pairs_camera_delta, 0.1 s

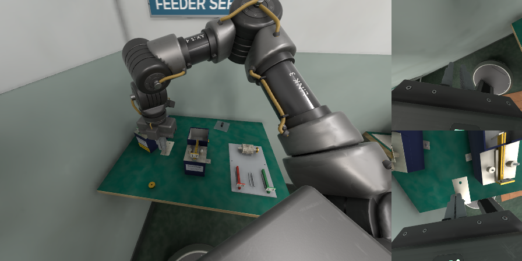R -122 57 478, -1 74 67, 98 13 -13, 1. L -335 133 157, -47 79 39, 65 1 76, 16. Base. Head -26 42. Camera 526, 0 -75 -66

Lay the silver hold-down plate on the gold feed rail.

R: position x=+23 y=-10 z=+0 rotation rx=-0.6 ry=+16.1 rz=+14.0 grip=-1 | L: position x=+0 y=+0 z=+0 | base forward=+0 left=+0 turn_left=+0.0 | head pan=+0.2 tilt=+0.0
